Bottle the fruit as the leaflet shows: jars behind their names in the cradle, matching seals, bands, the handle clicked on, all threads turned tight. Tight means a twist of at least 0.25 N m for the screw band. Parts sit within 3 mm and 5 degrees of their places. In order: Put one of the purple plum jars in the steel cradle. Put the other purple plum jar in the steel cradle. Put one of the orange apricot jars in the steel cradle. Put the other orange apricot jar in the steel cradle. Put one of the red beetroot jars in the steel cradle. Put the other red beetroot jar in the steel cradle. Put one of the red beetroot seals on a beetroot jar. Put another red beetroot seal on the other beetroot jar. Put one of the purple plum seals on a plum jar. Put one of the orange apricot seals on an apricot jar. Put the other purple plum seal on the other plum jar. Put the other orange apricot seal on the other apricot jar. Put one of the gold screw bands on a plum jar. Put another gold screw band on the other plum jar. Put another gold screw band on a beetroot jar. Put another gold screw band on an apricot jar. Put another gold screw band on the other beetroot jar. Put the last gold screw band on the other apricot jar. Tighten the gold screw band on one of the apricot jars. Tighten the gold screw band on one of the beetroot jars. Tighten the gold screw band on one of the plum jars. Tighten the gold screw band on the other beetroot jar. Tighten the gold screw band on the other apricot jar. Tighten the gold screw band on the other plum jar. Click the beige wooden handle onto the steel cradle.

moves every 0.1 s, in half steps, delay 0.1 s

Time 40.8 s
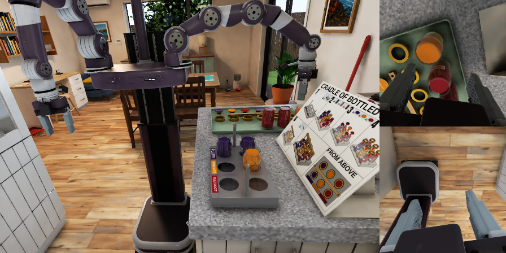C525 R376577417500600500401500487067e380453439 L627577480503600499448501415077e563488483

L520542517503510492500
L506536505501506496500
L499522502
hold
hold
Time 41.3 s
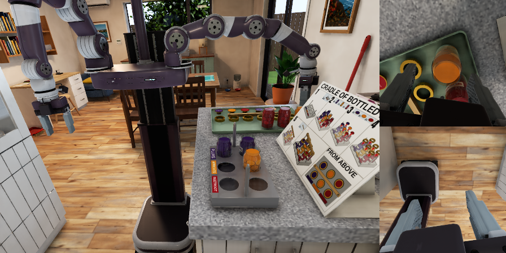C525 R376577417500600500401500487067e380453439 L633586485508600500442504418077e565499486

hold
hold
hold
L498500499
L497500498
hold
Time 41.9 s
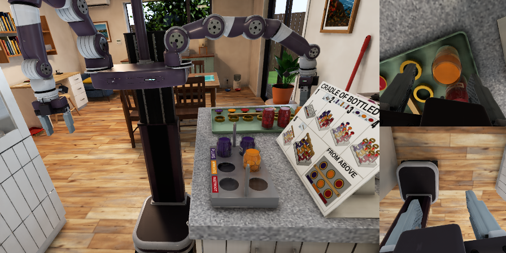C525 R376577417500600500401500487067e380453439 L633586485508600500442505418077e565499486

hold
hold
L494502501
L493510500500500503500
L491524498
L491536498500500503500
